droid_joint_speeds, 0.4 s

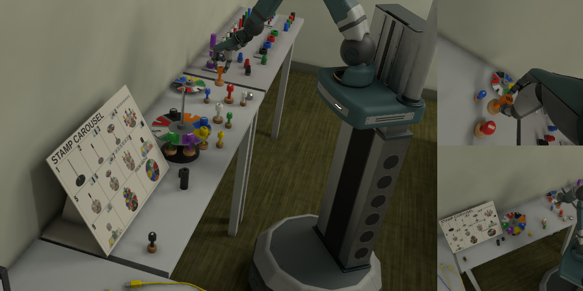R joints 53 32 122 -11 0, 379 -403 144, 0 0 -100, 60 -80 0, 11, tips 15 29 124, 15 67 125, 7 44 66. Torso joints 701. Base. Camera 1073 1407 1071, -31 -77 -55, -95 31 9

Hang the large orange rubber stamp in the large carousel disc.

[-0.48, -0.09, 0.14, -0.06, -0.01, 1.00, 0.000, 0.000, 0.000, 0.000, 0.000, 0.000, 0.000, 0.003, -0.006, 0.000, 0.000, 0.000, 0.000]
